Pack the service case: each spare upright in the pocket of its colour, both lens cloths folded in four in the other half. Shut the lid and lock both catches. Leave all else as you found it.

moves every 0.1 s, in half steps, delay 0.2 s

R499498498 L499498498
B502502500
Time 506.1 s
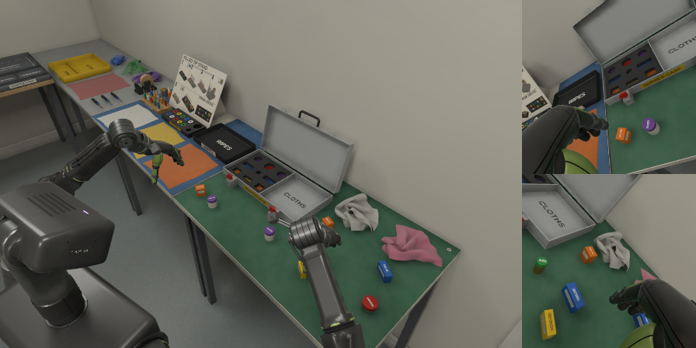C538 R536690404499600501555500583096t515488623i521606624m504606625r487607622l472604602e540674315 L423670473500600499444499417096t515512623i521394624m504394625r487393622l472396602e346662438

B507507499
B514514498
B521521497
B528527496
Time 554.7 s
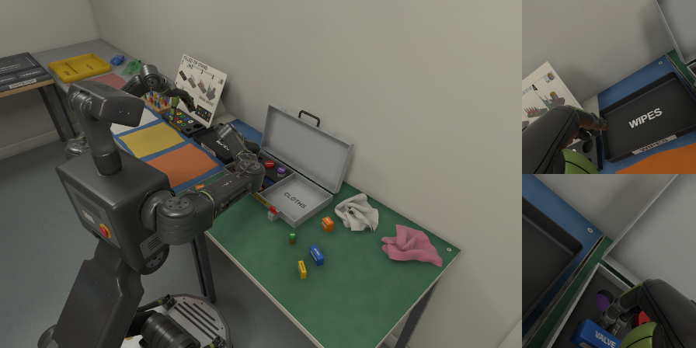C538 R483720556500600500575500566018t516529625i524561626m506562625r490543556l478541551e489669465 L418670573500600499438499421096t515512623i521394624m504394625r487393622l472396602e339662543

hold
hold
hold
Rt501508498i499495499m500497499
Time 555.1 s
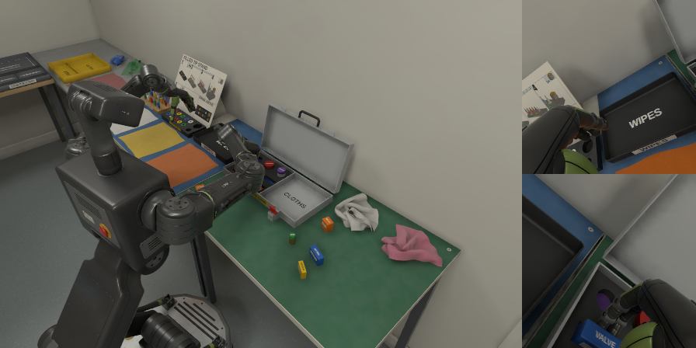C538 R483721556500600500575500566018t516529624i524561626m506562625r490543556l478541551e489670465 L418670573500600499438499421096t515512623i521394624m504394625r487393622l472396602e339662543

Rt500501500i500499500m500499500
Rt500498500i500502500m500502500
Rt500496500i500504500m500504500
Rt500493499i500510499m500508499r500499502l500500501
Ri500508499m500506500
Rt500498500i500504499r500498506l501498505
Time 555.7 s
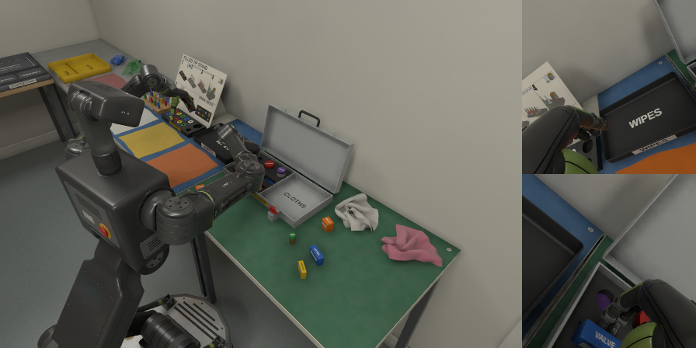C538 R483721556500600500575500566023t516527625i524564626m507564625r490543556l478541551e489670465 L418670573500600499438499421096t515512623i521394624m504394625r487393622l472396602e339662543

Rr500499504l500499503
Rt499502500l501498504
Rr500500502l501498503
Rl501499503
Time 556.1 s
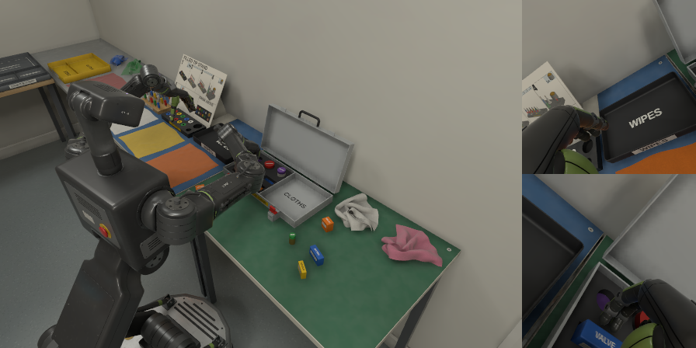C538 R483721556500600500575500566034t516522624i524571625m507570625r490541561l478540555e489670465 L418670573500600499438499421096t515512623i521394624m504394625r487393622l472396602e339662543

Rr500500502
Rr500500502
R499488498t500496500i500504500m500504500r500500502l500500501
R499466498
R499442496
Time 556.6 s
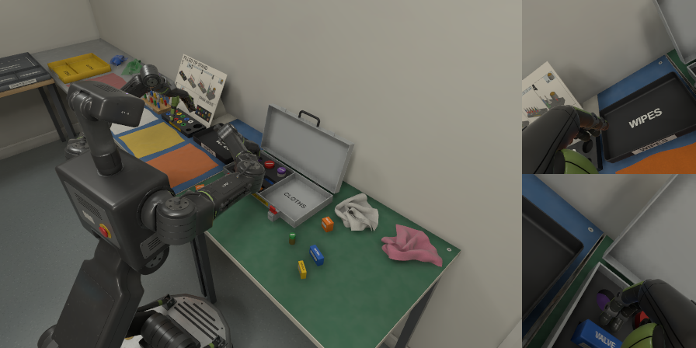C538 R483721556500600500575500566033t515523624i524571625m507570625r490541564l479539559e489670465 L418670573500600499438499421096t515512623i521394624m504394625r487393622l472396602e339662543

R502424493
R507422481
R514440459
R523464433
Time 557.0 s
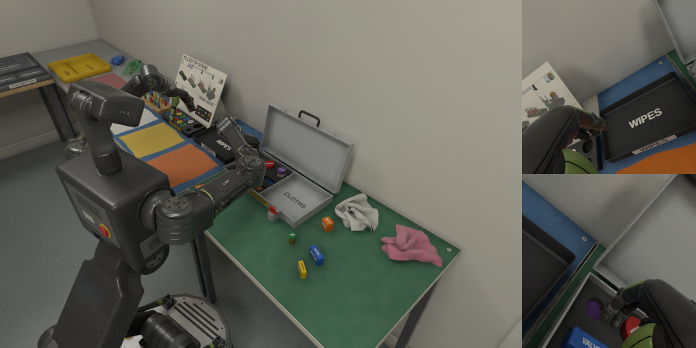C538 R483710555500600500575500566040t515519624i524575625m507574625r490541565l478539559e491664465 L418670573500600499438499421096t515512623i521394624m504394625r487393622l472396602e339662543

R532482414
R537494403
R536500399498500501500
R536502399
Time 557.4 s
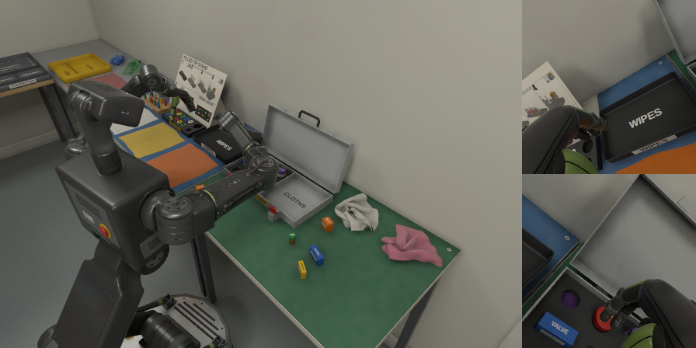C538 R488701543500600501575499566040t515519624i524575625m507574625r490541566l478539559e502661456 L418670573500600499438499421096t515512623i521394624m504394625r487393622l472396602e339662543

R537502401
R536500399
R536500399
R538500398e534508405
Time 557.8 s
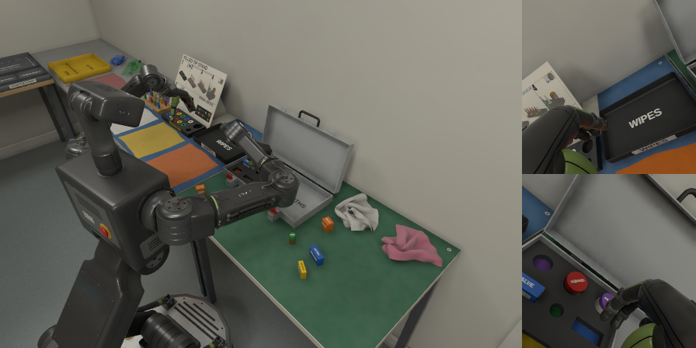C538 R496701523501600501575499566040t515519624i524575625m507574625r490541566l478539559e516662439 L418670573500600499438499421096t515512623i521394624m504394625r487393622l472396602e339662543

R539500400
R537500401
R537498401
R535498401
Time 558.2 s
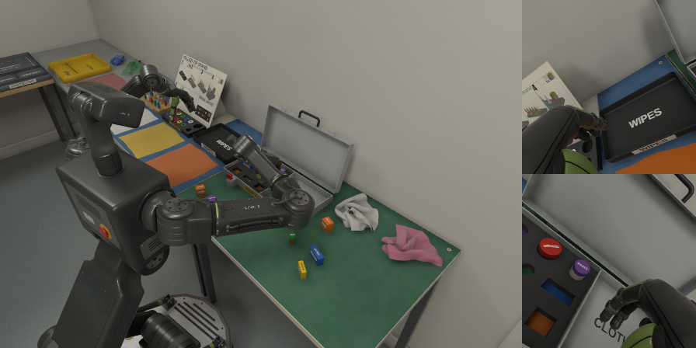C538 R504701501501600501575499566040t515519624i524575625m507574625r490541566l478539559e524663418 L418670573500600499438499421096t515512623i521394624m504394625r487393622l472396602e339663543

R535500401
R535500401
R537498401
R535500403
